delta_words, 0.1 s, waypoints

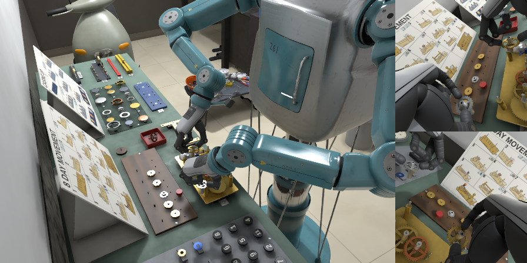R -40 609 739, 9 99 -14, -84 0 -54, 17, tips 17 24 107, 17 67 108, 6 45 63. L -14 597 577, 5 99 15, 96 0 -28, 14, tips 17 -26 107, 18 -65 108, 6 -45 63. Base. Camera 717, -2 59 81, 100 4 0

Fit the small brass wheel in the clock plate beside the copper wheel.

R right 26 down 8 near 3 cw 5 close 15t500502498i500495498m500500500 L right 0 tipaway 0 close 14t500498498i500505498m500500500 B499500500
